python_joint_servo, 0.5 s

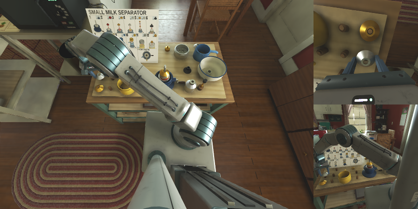R joints -64 55 -11 66 10 60 39, 405 554 60, 1 -1 -100, -24 97 -1, 56. Torso joints 453. Base. Head 3 69. Camera -21 154 678, 36 2 -93, 5 -100 0
arm.servo_j([-1.116, 0.966, -0.192, 1.152, 0.174, 1.041, 0.677])
arm.gripper.move(0.056)
torso.move(0.453)
base.move(0.000, 0.000, 0.000)
head.move(0.053, 1.201)

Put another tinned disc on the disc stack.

arm.servo_j([-1.067, 0.664, -0.208, 1.504, 0.144, 0.999, 0.592])
arm.gripper.move(0.052)
